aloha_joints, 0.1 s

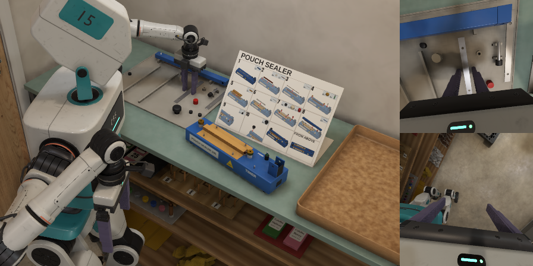R joints 161 78 -118 125 -53 116 -128, 260 -340 265, 0 0 -100, 0 -100 0, 128. L joints 82 109 -90 95 -88 82 -128, 254 634 19, 0 0 -100, 91 -41 0, 34. Torso joints 343. Base. Camera 581 -1134 1250, -12 77 -63, 98 18 3
[1.433, 1.897, -1.577, 1.652, -1.539, 1.429, -2.240, 0.27, 2.808, 1.357, -2.051, 2.181, -0.918, 2.017, -2.227, 1.00, 0.343, 0.000, 0.000, 0.000]

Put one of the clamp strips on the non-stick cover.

[1.430, 1.895, -1.584, 1.649, -1.538, 1.419, -2.242, 0.27, 2.808, 1.355, -2.051, 2.181, -0.918, 2.016, -2.226, 1.00, 0.343, 0.000, 0.000, 0.000]
